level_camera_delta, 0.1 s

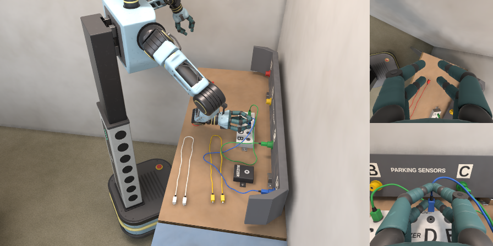R 266 964 1099, 99 0 -17, -17 -2 -99, 0, tips 19 -2 130, 19 6 131, -19 11 130, -19 -12 130. L 2 813 1703, 37 91 18, 89 -40 23, 22, tips 19 19 131, 19 -19 131, -19 -19 131, -19 19 131. Base. Camera 1062, -1 66 75, 100 2 0

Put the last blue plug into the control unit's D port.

R500501500498500499501t500534472i500453449m500454455r500546456 L500500500500500500501t500500499i500500500m500500500r500500500 B500500500
